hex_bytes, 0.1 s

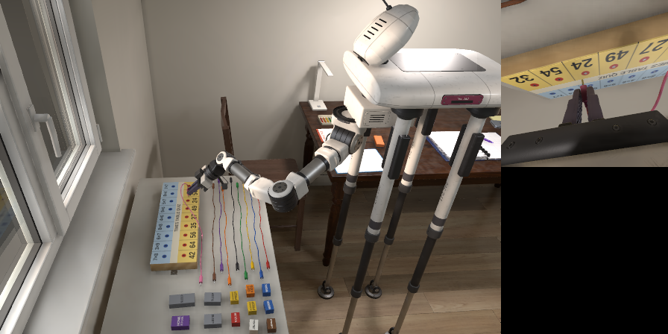R -239 1059 1355, -70 71 -4, 6 0 -100, 10. Base. Camera 1907, 1 56 83, 100 -2 0

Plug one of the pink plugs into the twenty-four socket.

80A80D808800800800FFF800800800
